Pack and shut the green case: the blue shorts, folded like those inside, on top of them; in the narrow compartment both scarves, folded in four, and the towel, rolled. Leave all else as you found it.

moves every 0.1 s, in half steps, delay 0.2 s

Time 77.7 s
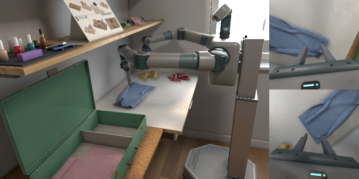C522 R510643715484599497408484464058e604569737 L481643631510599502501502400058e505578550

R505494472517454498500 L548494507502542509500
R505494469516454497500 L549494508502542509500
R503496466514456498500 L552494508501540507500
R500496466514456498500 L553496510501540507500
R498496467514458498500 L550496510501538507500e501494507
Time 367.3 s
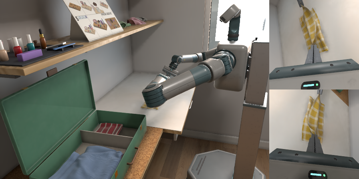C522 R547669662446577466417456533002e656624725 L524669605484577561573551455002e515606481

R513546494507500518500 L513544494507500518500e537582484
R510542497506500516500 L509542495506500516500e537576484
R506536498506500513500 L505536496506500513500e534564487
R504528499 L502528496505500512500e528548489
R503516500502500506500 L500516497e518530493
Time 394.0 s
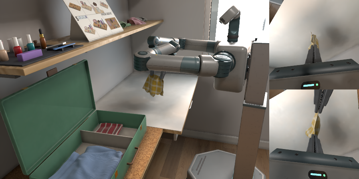C522 R525633644493600497417492444002e594584698 L540633621472592527418491444002e505576539

R523482515497532505500 L495482497497534505500
R520480511497532505500 L494480500497534505500
R522480510497532505500 L494480502498532507500e496506474
R522482510500532506500 L495480504498532507500e497512481
R523482509500532506500 L495480504499532508500
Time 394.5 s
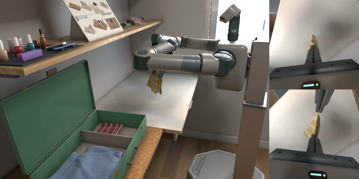C522 R529630647488599496407487465002e599583703 L538630621476592531408487464002e505574533

R522480510501534507500 L494482505501532507500
R521480509501534507500 L494482505501532507500
R521480509501532507500 L494482505501532507500
R522482507501532507500 L494482508501534507500
R523482509501532507500 L494482508501534507500
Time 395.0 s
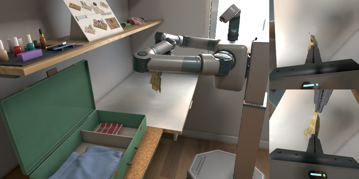C522 R533627649483599499402483486002e603581707 L537627621479591535403483485002e504575528

R523482509501532507500 L493482511502534506500
R523482509500532506500e513482510 L493482511501532507500
R525484508500532506500e516468510 L493482511501532507500
R525484508501534507500e515468508 L493484511501532507500
R525484508501534507500e515472508 L493484511501532507500
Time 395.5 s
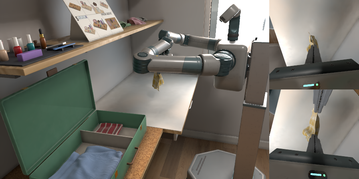C522 R537623650479598504403478508002e606579709 L535623623483590540403479508002e504575524

R525484508501534507500 L493484514502532506500
R525484508501532507500 L492484515501532507500
R525486508500532506500 L493486516501534507500
R525486508502532506500e512472505 L493486516501532507500
R524486506501530504500e511466504 L493488516501530507500
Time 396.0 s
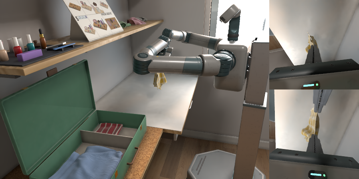C522 R541620652476597509408474529002e609573711 L533621626488589544408474528002e504575522

R522488505501528504500e511460501 L495488515502526506500
R518490503501522504500 L496490514502522506500
R515494503501516504500 L498492510501516504500
R511494501500510503500 L498494507500510503500
R506496500
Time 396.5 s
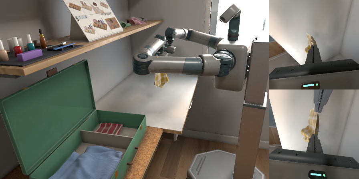C522 R545618653475596515417471547002e611567711 L532618629494588546416470546002e504576521

hold
hold
hold
hold
hold
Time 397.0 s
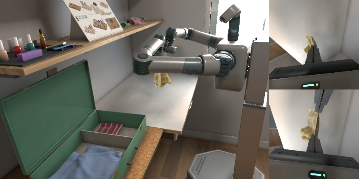C522 R546618654474595516419470550002e611566711 L531618630495588547419469549002e504576522

hold
hold
hold
hold
hold
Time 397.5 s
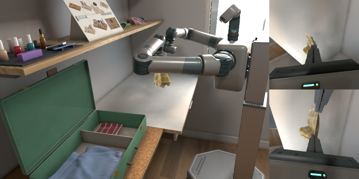C522 R546618653474595516419470550002e611566711 L531618630495588547419469549002e504576522

hold
hold
hold
hold
hold
hold
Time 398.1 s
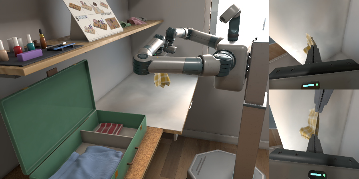C522 R546618653474595516419470550002e611566711 L531618630495588547419469549002e504576522

hold
B500502501
B499509503
B498519505
B496529508
B495538511
B494546513
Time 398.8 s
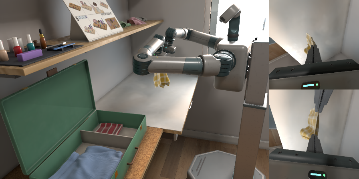C522 R544618651474595515419470550002e609566708 L530618627494589546418469549002e503576517

R502498496 B494553515
B493559517
B492564519
B491567520
B491569520
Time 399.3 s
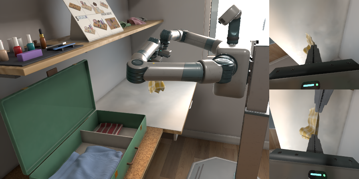C522 R529618621473595514416470546002e591566682 L516618596492588546416469544002e495576486

B491570520
B491569520
B492566520
B492562519
B493557517
